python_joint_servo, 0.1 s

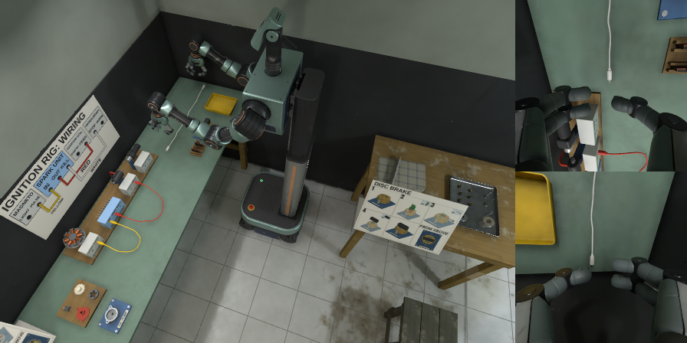R joints 36 7 86 7 -112 -8, 611 -283 154, 19 0 -98, 97 13 19, 23, tips 0 -20 130, 12 20 131, -12 20 130. L joints 35 -11 87 -11 -112 -4, 603 167 153, 18 0 -98, -98 8 -18, 24, tips 0 21 130, 12 -20 131, -12 -20 130. Torso joints 781. Base. Camera -225 974 1433, 18 -49 -85, -95 -32 -1
right.servo_j([0.631, 0.121, 1.508, 0.120, -1.949, -0.141])
right.gripper.move(0.023)
right.move_thumb(0.000, -0.020, 0.130)
right.move_index(0.012, 0.020, 0.131)
right.move_middle(-0.012, 0.020, 0.130)
left.servo_j([0.613, -0.195, 1.522, -0.195, -1.950, -0.073])
left.gripper.move(0.024)
left.move_thumb(0.000, 0.021, 0.130)
left.move_index(0.012, -0.020, 0.131)
left.move_middle(-0.012, -0.020, 0.130)
torso.move(0.781)
base.move(0.000, 0.000, 0.000)

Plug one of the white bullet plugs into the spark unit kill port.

right.servo_j([0.665, 0.136, 1.375, 0.124, -1.930, -0.153])
right.move_thumb(0.000, -0.021, 0.129)
right.move_index(0.012, 0.019, 0.131)
right.move_middle(-0.012, 0.020, 0.131)
left.servo_j([0.647, -0.173, 1.396, -0.162, -1.939, -0.051])
left.move_middle(-0.012, -0.021, 0.130)
